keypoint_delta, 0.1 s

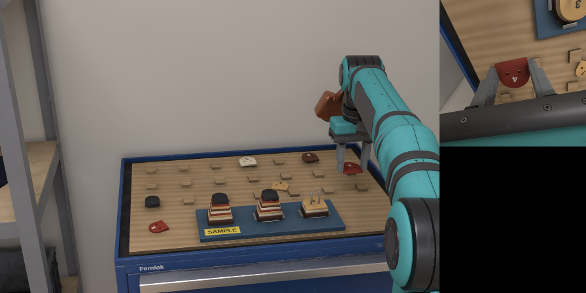R 303 608 1133, 0 100 0, -99 0 -13, 46. Base. Camera 705, 0 44 90, 100 1 0

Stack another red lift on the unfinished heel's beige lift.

R445491450489500499508500501 B500500500
